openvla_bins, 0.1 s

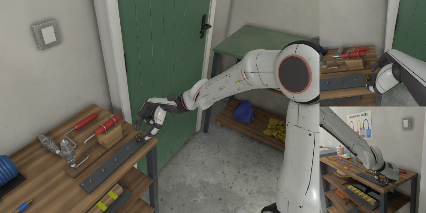R -67 97 920, -51 83 24, -52 -52 68, 23, tips 21 35 176, 22 98 178, 9 62 105, -14 57 94, -30 55 84. Camera 696, -2 -78 -62

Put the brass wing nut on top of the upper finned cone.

127 129 128 128 128 128 43 128 128 128 128 128 128 128 128 128 128 128 128 128 128 128
